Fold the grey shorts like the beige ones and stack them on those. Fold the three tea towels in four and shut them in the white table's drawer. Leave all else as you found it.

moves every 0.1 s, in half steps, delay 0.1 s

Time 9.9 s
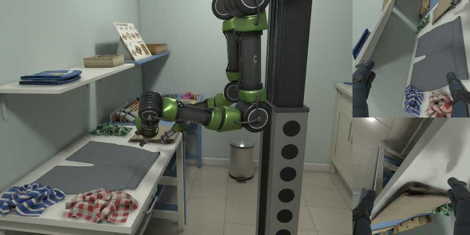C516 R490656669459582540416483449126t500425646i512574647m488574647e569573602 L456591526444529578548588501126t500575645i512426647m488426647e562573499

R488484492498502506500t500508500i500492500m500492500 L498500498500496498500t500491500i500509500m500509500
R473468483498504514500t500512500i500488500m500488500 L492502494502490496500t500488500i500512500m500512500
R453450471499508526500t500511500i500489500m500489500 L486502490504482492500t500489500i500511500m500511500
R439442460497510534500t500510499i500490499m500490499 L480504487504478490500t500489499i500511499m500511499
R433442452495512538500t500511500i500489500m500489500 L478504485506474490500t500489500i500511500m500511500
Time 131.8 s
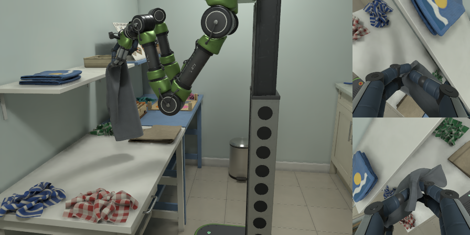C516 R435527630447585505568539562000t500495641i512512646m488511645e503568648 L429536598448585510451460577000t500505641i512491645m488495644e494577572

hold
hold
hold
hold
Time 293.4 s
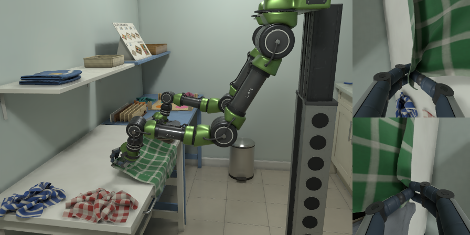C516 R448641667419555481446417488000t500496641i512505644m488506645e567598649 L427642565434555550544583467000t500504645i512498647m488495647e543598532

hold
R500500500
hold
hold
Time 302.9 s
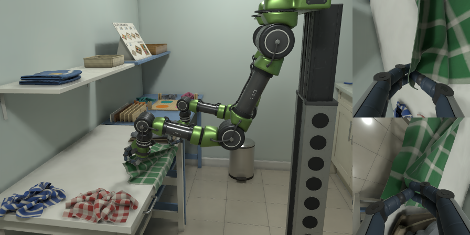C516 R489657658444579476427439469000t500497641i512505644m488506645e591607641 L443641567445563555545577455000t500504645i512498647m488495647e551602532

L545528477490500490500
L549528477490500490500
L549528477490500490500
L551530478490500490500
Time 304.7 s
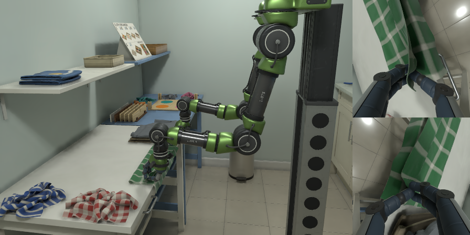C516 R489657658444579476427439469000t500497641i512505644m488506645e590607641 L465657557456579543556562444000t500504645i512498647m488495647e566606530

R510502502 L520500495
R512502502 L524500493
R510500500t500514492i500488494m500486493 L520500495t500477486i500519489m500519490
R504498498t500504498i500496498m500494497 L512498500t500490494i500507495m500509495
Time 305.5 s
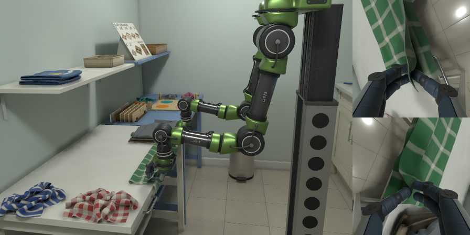C516 R490657658444579476428439469013t500484645i512514646m488514646e591607641 L469657556456579543556562444007t500513645i512489646m488488646e569607530

R496492496t500492501i500508501m500508501 L496492504t500506500i500493500m500494500
R496492496i500504500m500504500 L498492504t500508500i500492500m500492500
R494492496t500495500i500505500m500505500 L498494504t500506500i500494500m500493500
R494494498 L496494504t500506500i500494500m500493500
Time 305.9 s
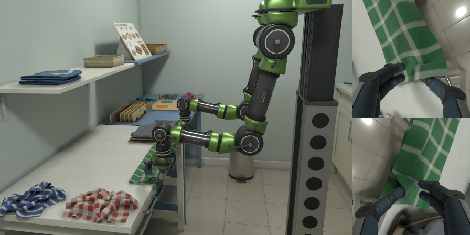C516 R489656657444579476428439469029t500476646i512522647m488522647e590607641 L468656557456579543556562444026t500522645i512479646m488480646e568607530

R494494498t500495500i500506500m500506500 L496494504t500506500i500493500m500493500
R496494498t500496500 L496494504t500505500m500495500
R496492496t500494500i500506500m500506500 L498492506t500506500i500493500m500493500
R496492496 L496492506m500495500
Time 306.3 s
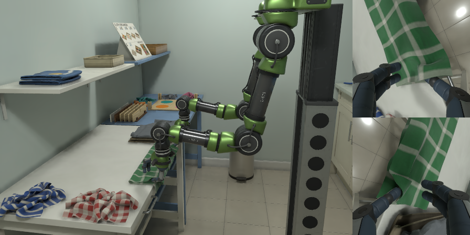C516 R488655657444579476427439469040t500471646i512528647m488528647e589607641 L467655558456579543556562444040t500529645i512472646m488472646e567607530

Lt500503500
R498496498 L498496502
hold
hold
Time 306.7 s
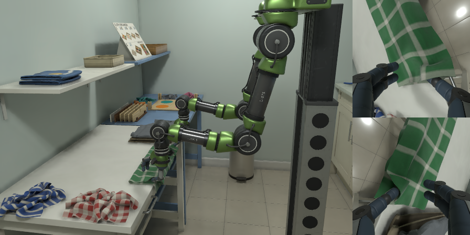C516 R487655657444579476427439469046t500468646i512531647m488531647e589606641 L466654559456579543556562444046t500532645i512469646m488469646e566607530

hold
R504498500500498498500t500497500i500503500m500503500 L504498496
R504498500502498498500t500496500i500504500m500504500 L506498490
R506498500502498498500t500495500i500505500m500505500 L508496484
R506498498502496498500t500497500 L509496480
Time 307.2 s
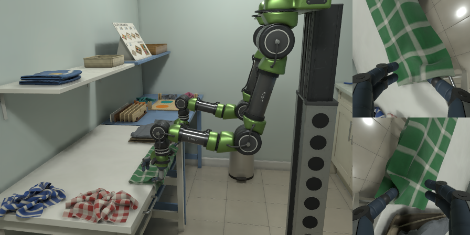C516 R487654657445580476427440468053t500464646i512534647m488534647e588606641 L467654557456579543556562444046t500532645i512469646m488469646e567607530

R506496498502496496500t500495500i500505500m500505500 L511496476
R504496498502496496500t500497500 L513496474
R504498500t500495500i500506500m500506500 L513496474
R504498500502496496500i500504500m500504500 L511496476
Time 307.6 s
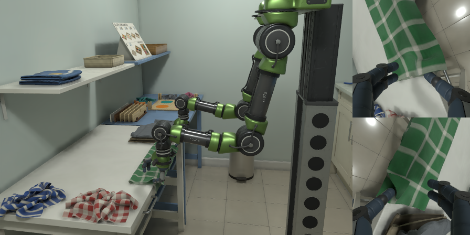C516 R488654656447581475427441466062t500460646i512539647m488539647e588606641 L469654553456579544556562444046t500532645i512469646m488469646e569607529

R506498500t500494500i500506500m500506500 L511496476
R504496500502496496500t500496500i500504500m500504500 L511494476
R506496500t500494500i500506500m500506500 L511496474
R504496500502496496500t500496500 L511496474t500502500i500498500m500498500
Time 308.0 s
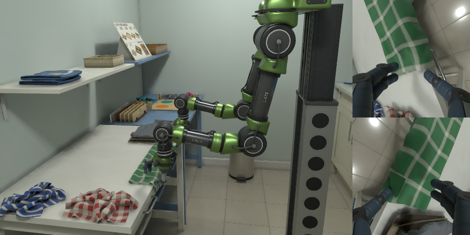C516 R489654656449582475426443464073t500454646i512544647m488544647e587606641 L470653549456579543556562444046t500532645i512469646m488469646e571607528

R506498500t500494500i500506500m500506500 L515500478500500502500
R504498500502496496500 L517502479502496504500t500502500
R504498500t500495500i500506500m500506500 L519506481504494506500
R504496500502496498500t500496500 L522508483506492510500
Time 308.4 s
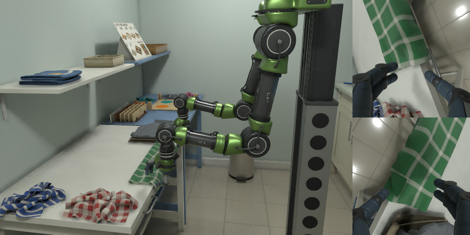C516 R489654656451584475426445462085t500448646i512550647m488550647e586606641 L473653545454577544556563446049t500534645i512467646m488467646e575608528

R506496500502496496500t500495500i500505500m500505500 L524510485506492510500
R506496500t500495500i500504500m500504500 L524510485506492512500
R506496500502496496500t500495500i500505500m500505500 L524510487506490510500
Rt500495500i500505500m500505500 L524510487506490512500
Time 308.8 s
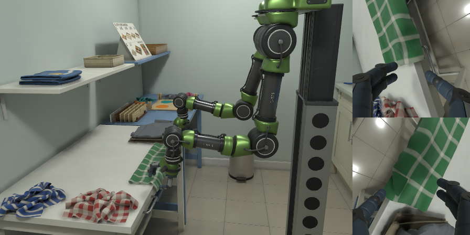C516 R490654656454585475425447460096t500443646i512556647m488556647e586606641 L476655543448573544554568451049t500534645i512467646m488467646e582609527

R504496500502496496500t500495500i500505500m500505500 L522510487506490512500
R504496502t500495500i500505500m500505500 L524512485506492512500
R506496502502498496500t500495500i500505500m500505500 L524512485508492510500
R506500502502498496500 L524510485508492510500
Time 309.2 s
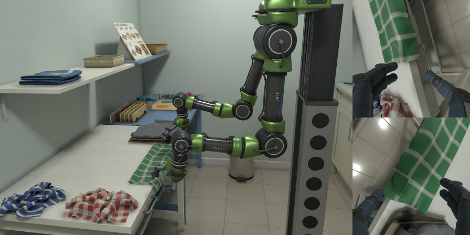C516 R490653657456586475425449458108t500437646i512562647m488562647e585606642 L480657541441567544552574457050t500534645i512467646m488467646e590609527

R504512500502498498500 L524510485506490510500
R502526500 L524510487506490512500
R502538500 L524510487506490512500
R502546500 L524510487506490512500
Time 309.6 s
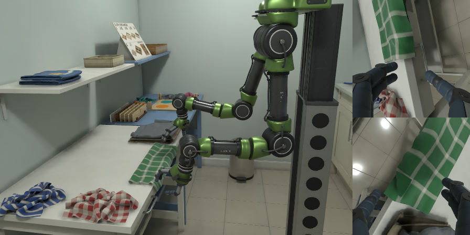C516 R491657657457587475425450457112t500435646i512564647m488564647e585606642 L483659538434562543549579463050t500534645i512467646m488467646e597608528

R504548500 L520514487506490512500
R506544502 L518518491506492512500
R512532506 L516522496506492510500
R520520511 L514524498506492510500
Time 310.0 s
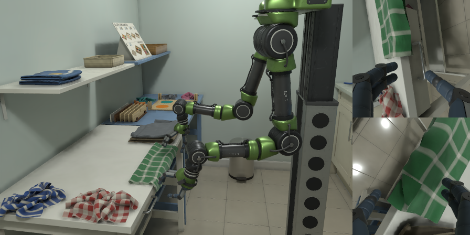C516 R491664657457587475425450457112t500435646i512564647m488564647e586606641 L486662537428556542546583468050t500534645i512467646m488467646e603607529

R527508517 L512524500506490510500
R533502519 L512526500508490512500
R537498521 L512524500508490512500
R539500523 L514526500506492512500
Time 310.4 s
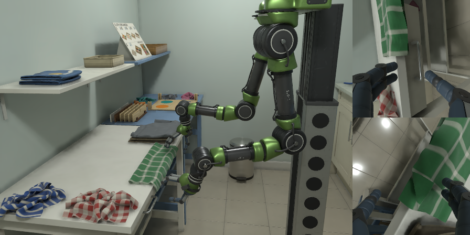C516 R496666660457587475425450457112t500435646i512564647m488564647e590607641 L487666537423549540542587474050t500534645i512467646m488467646e607606530

R539498525 L512526500506492510500
R539498525 L512526500506492510500
R541500525 L512526500506490510500
R541502525 L512524500506490512500
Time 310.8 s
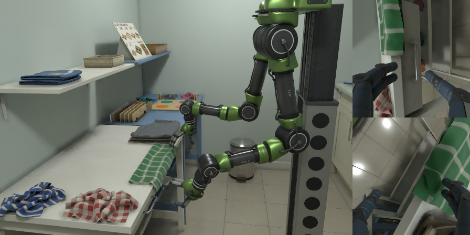C516 R503665664457587475425450457112t500435646i512564647m488564647e594608641 L489671537418543538538590480050t500534645i512467646m488467646e610606530

R541502525 L512524500506490512500
R541504525 L512524500506492512500
R543504523 L512526500506492510500
R543508523 L512526500506492510500
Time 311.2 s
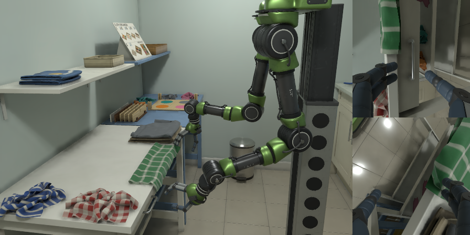C516 R509666669457587475425450457112t500435646i512564647m488564647e599608640 L491675537414536535533593485050t500534645i512467646m488467646e612605531

R539506521 L510522500506492508500
R535504519 L510516500504494506500
L506508500502496504500
R512500506
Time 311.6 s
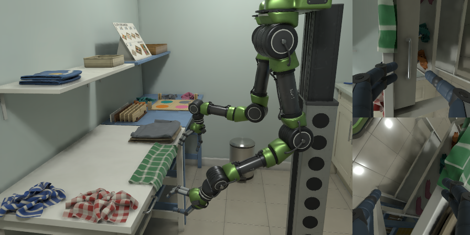C516 R515667672457587475425450457112t500435646i512564647m488564647e603609639 L492678537411532533530595489050t500534645i512467646m488467646e613605531

hold
hold
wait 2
R504498486498502506500t500505499i500496499m500496499 L496502500502494502500t500495500i500505500m500505500
R507496470496504514500t500511499i500490499m500490499 L488506500502486504500
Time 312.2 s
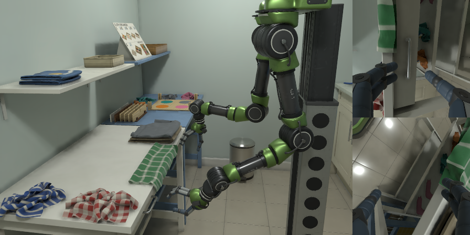C516 R515667672457587475425450457112t500435646i512563647m488563647e603609638 L492678537411531532529595489049t500534645i512467646m488467646e613605531

R512494446493510524500t500511500i500489500m500489500 L478510503502476508500t500495500i500505500m500505500
R514492430491514532500t500512500i500488500m500488500 L472512505502468510500t500496500
R516494417487516536500t500512500i500488500m500488500 L468512507502462512500t500489497i500508498m500508498
R515494416487516538500t500507500i500495500m500495500 L468512507502462514500t500499500i500501500m500501500
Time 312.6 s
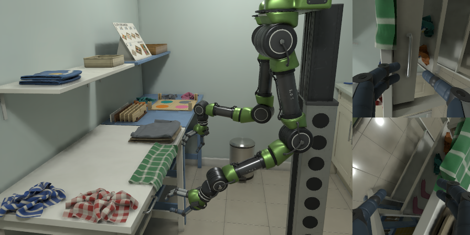C516 R517667663444579475430438463085t500449645i512550647m488550647e615608632 L488680537406527519527596494038t500528645i512473646m488473646e611606527

R509496414487514540500t500502500i500498500m500498500 L468510507502470512500
R501496416487514540500t500505500i500496500m500496500 L470508505502478508500t500505501
R491498416487516538500t500516498i500488499m500488499 L472506503502486504500
R485500416487516538500t500504500i500497500m500497500 L474504503
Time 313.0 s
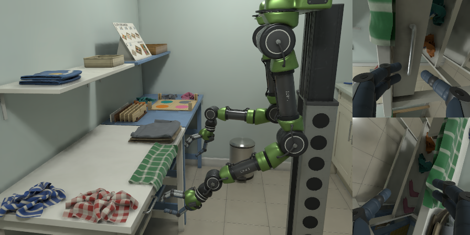C516 R517666649425562475444422474072t500456645i512544647m488544647e630606628 L482682538402521503521598499036t500527645i512474646m488474646e605607524

R481502415487516538500t500497500 L474504503
R479504415487514538500 L474506503
R479504415487514538500 L474506501
R478504417487514536500 L474504503
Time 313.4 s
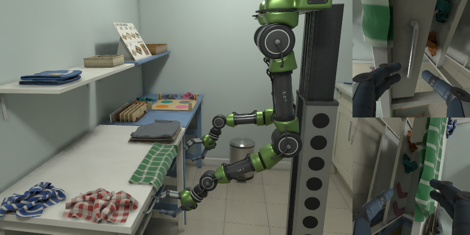C516 R513666634412542479460410485068t500457645i512542647m488542647e639604632 L478683538402521501521598500037t500528645i512474646m488474646e600608525

R474504417489512534500 L476504503
R470504419489512532500 L476504505
R468502419491510530500 L476506505
R468502419491510528500 L476504505
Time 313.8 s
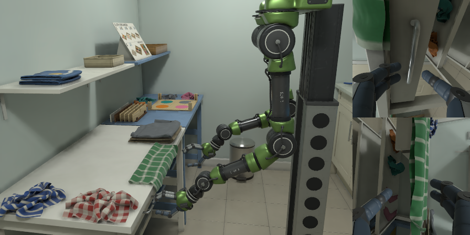C516 R509666621404523485478403493069t500456645i512542647m488542647e637604640 L473683539402521501521598500037t500528645i512474646m488474646e596608526

R472500429491508524500 L480504505
R478500445493506520500 L486502502
R489500466 L492502502
R496498484
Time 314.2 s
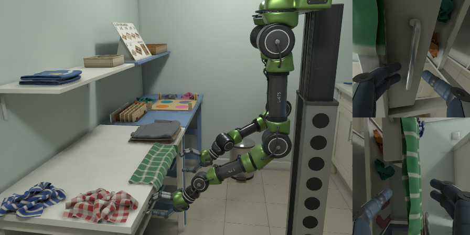C516 R504666610401508489492400498069t500456645i512542647m488542647e630606644 L470684539402521501521598500037t500528645i512474646m488474646e592609526

hold
Li500498500
hold
hold
Lt500496500i500504500m500505500
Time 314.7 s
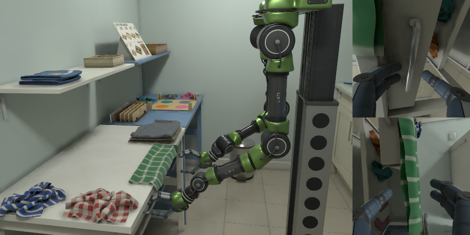C516 R503666609401507489493400499069t500456645i512542647m488542647e629606644 L470685539402521501521598500037t500528645i512475646m488474646e592609526

L502496500
Lt500496500
L502498500t500496500i500504500m500505500
Lt500496500i500504500m500504500
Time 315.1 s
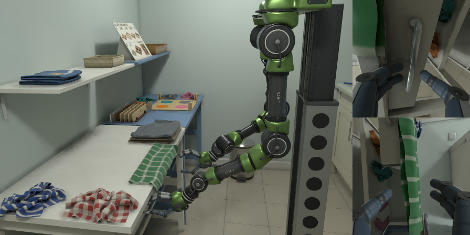C516 R503666609401507489493400499069t500456645i512542647m488542647e629606644 L470684539402521501521598500027t500523645i512479646m488479646e592609526

Lt500496500m500504500
Lt500496500i500504500m500505500
Lt500496500i500504500
Lt500496500m500505500
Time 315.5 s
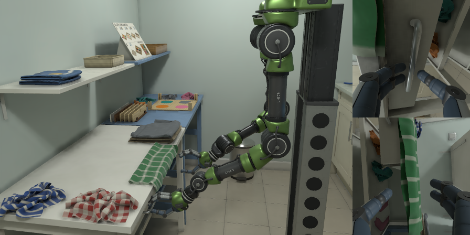C516 R503666609401507489493400499069t500456645i512542647m488542647e629606644 L470684539402521501521598500018t500518645i512483646m488484646e592609526

Lt500496500i500504500m500505500
Lt500496500i500504500m500505500
R502500504 L502498504t500496500i500504500m500501500 B500502500
R502500508 L504498508t500496501i500504501m500499500 B500504500
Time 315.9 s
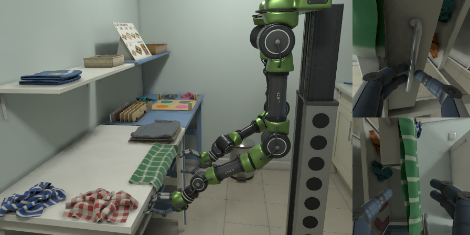C516 R503666609401507489493400499069t500456645i512542647m488542647e629606643 L470684539402521501521598500009t500514645i512488646m488487647e592609526

R504500514 L504500514t500496500i500504500 B500507500
R505498518 L505500518t500495500i500505500 B500509500
R507498522 L507500524t500498499i500501499m500502499 B500510500
R507498526 L507498526t500490495i500508496m500509496 B500511500
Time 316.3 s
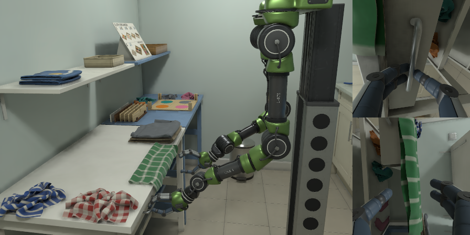C516 R503666608401507489493400499069t500456645i512542647m488542647e630606639 L470684539402521501521598500006t500511646i512490647m488486647e591609522

R509498532 L509498532t500481489i500515492m500516493 B500513500
R509498536 L509498534t500476486i500520490m500520491 B500515500
R509498536 L511498536 B500515500
R511498538 L513498536 B500516500
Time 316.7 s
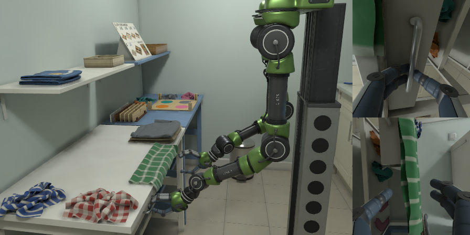C516 R503666608401508489493400499069t500456645i512542647m488542647e632605632 L469684539402521501521598500000t500509644i512493645m488489645e589609516

R511498540 L515498538i500516492 B500516501
R511498540 L517498538 B500516501
R511498538 L519496537i500511495m500514494 B500515500
R511498538 L517494536t500481489i500512494 B499515500
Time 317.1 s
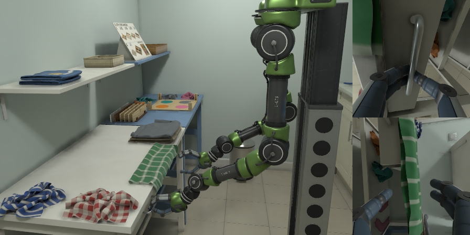C516 R503666608401508489492400499069t500456645i512542647m488542647e633604622 L468685539402521501521598500000t500505643i512498643m488494644e586609510

R511498536 L517494534 B499514500
R511498534 L515496532 B500513500
R509498530 L515496528t500480489 B500511500
R507500526 L513496526 B500509500
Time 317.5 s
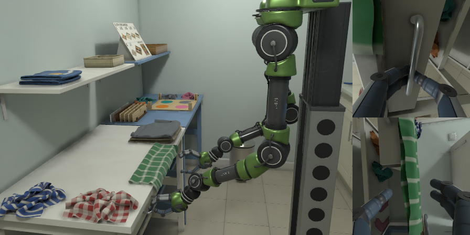C516 R503666608401508489493400499069t500456645i512542647m488542647e634604613 L469685539402521501521598500000t500505643i512499643m488495645e584609504

R507498522 L513494522 B500508500
R506498516 L511494518i500512494m500513493 B500506500
R504498510 L510494512 B500504500
hold
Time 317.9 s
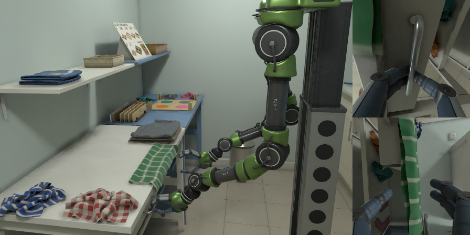C516 R503666608401507489493400498069t500456645i512542647m488542647e634604609 L469685539402521501521598500000t500505643i512499644m488495645e583609502

Lm500514493
hold
Li500513493
hold
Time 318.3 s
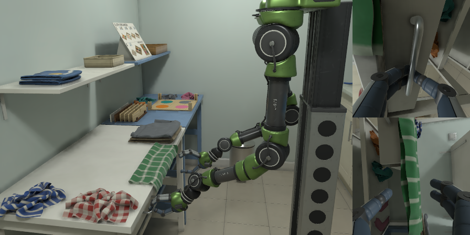C516 R503666608401508489493400499069t500456645i512542647m488542647e634604609 L469685539402521501521598500000t500505643i512499643m488495645e583609502

hold
L510496498
L518496497
L532496495500500498500
L544496493
L552494490500500496500
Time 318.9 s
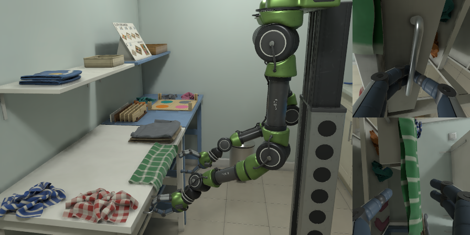C516 R503666608401508489493400499069t500456645i512542647m488542647e634604609 L471685539402521501521598500000t500504643i512499643m488495645e585609501

L554494490500500494500
L554494490500500494500
L554494490500500494500
L554494490500500494500
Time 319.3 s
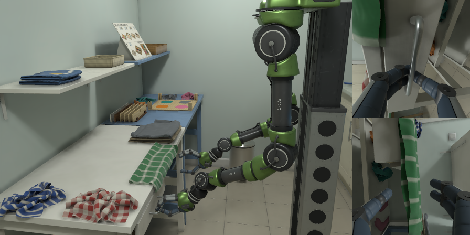C516 R503666608401507489493400499069t500456645i512542647m488542647e634604609 L478685537403524501524597500000t500505643i512499643m488495645e591608497

L554494490500500494500t500480488
L552494490500500494500
L552494488500500494500
L552494488500500494500
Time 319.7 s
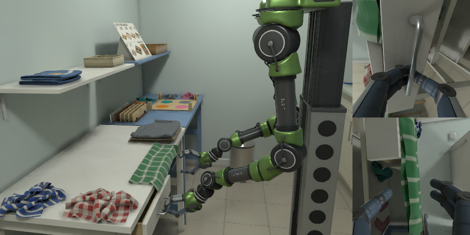C516 R503666608401507489493400499069t500456645i512542647m488542647e634604609 L486685536404528501528596499000t500505643i512499643m488496645e596607493

L554494488502500494500
L554494488502500494500
L554494488500500494500
L554494488500500494500
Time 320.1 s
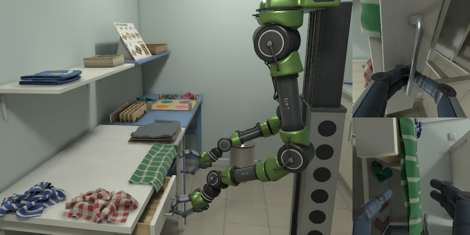C516 R503666608401507489493400499069t500456645i512542647m488542647e634604609 L493685534405531501531595500000t500505643i512500643m488496645e601606488

L554494488500500494500
L554494488500500494500
L554494488500500494500
L554494488500500492500
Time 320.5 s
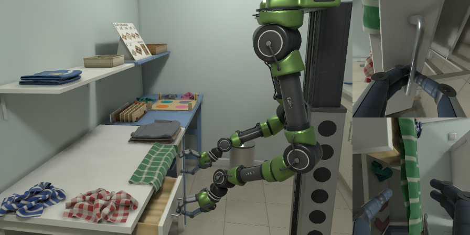C516 R503666608401507489493400499069t500456645i512542647m488542647e634604609 L501685533406534501534594499000t500505643i512500643m488496644e604604484

L554492486
L552492486502500494500
L552492486502500494500
L546494489500500494500
